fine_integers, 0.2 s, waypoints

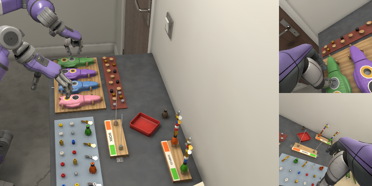R 520 -255 302, 0 0 -100, 100 0 0, 96, tips 15 -12 123, 21 106 124, 4 106 125, -13 107 122. L 475 278 84, 0 0 -100, -90 -43 0, 14, tips 15 -26 125, 15 -67 126, 6 -43 71, -10 -40 66. Base. Camera 828 -1165 1088, -2 76 -65, 100 7 6
52036,-25482,30213,22213,22204,14,9600,1494,-1205,12306,2111,10565,12424,395,10632,12532,-1254,10668,12163,47453,27805,8391,-26569,16701,-16,1366,1481,-2647,12489,1510,-6682,12554,646,-4344,7086,-978,-3993,6579,0,0,0

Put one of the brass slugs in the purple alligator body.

52069,-25453,30198,22213,22206,8,9600,1492,-1200,12307,2112,10562,12425,393,10631,12533,-1256,10666,12164,52347,29203,8479,-24605,19481,-20,1315,1465,-2662,12490,1557,-6678,12550,644,-4352,7219,-976,-3994,6593,4,-13,-1
